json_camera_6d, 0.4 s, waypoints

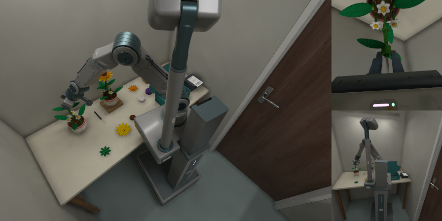R -569 -28 948, -67 40 62, -9 79 -61, 20. Base. Camera 1019, 8 -60 -79
{"arm": {"position": [-0.569, -0.028, 0.948], "rotation": [0.735, 0.463, 0.496, -0.088, 0.790, -0.607], "gripper": 0.020}, "base": [0.000, 0.000, 0.000]}

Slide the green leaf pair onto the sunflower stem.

{"arm": {"position": [-0.572, -0.002, 0.983], "rotation": [0.737, 0.462, 0.493, -0.087, 0.789, -0.609], "gripper": 0.010}, "base": [0.000, 0.000, 0.000]}
